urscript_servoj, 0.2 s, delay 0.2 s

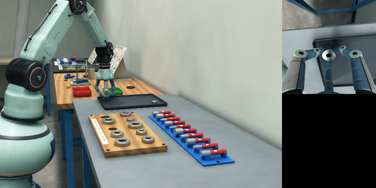R joints -45 27 102 -10 45 86, 335 349 14, 1 -1 -100, 82 -57 1, 31, tips 0 -24 145, 20 11 145, -21 11 145. Torso joints 243. Base. Camera 53 -1337 380, 27 94 -20, 96 -27 0
servoj([-0.7856, 0.4673, 1.7816, -0.1751, 0.7858, 1.5077])
rq_move(200)
set_thumb([0.000, -0.024, 0.145])
set_index([0.020, 0.011, 0.145])
set_middle([-0.021, 0.011, 0.145])
set_torso([0.243])
set_base([0.000, 0.000, 0.0000])

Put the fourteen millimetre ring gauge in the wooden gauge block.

servoj([-0.7565, 0.3572, 1.8443, -0.1584, 0.8288, 1.4161])
rq_move(227)
set_thumb([0.000, -0.005, 0.136])
set_index([-0.005, -0.002, 0.130])
set_middle([0.005, -0.002, 0.130])
